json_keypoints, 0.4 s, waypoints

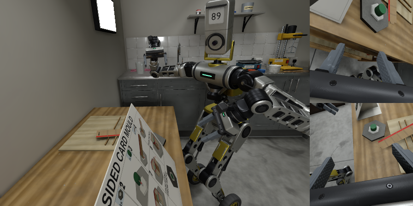R 357 -174 1161, 31 73 -61, 90 -43 -5, 110. L 402 296 957, 42 -59 -69, -43 -80 43, 62. Base. Camera 789 681 1276, -41 -84 -36, -89 45 -3
{"right": {"points": [319.2, -261.8, 1234.2, 298.0, -146.1, 1164.9, 415.3, -201.8, 1158.0]}, "left": {"points": [352.1, 367.2, 1040.0, 384.6, 263.3, 974.9, 419.7, 328.5, 940.0]}, "base": [0.0, 0.0, 0.000]}

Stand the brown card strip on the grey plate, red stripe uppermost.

{"right": {"points": [318.9, -262.0, 1234.2, 297.9, -146.3, 1164.9, 415.1, -202.1, 1158.2]}, "left": {"points": [352.3, 365.9, 1040.2, 385.0, 262.3, 974.9, 420.0, 327.6, 940.1]}, "base": [0.0, 0.0, 0.141]}
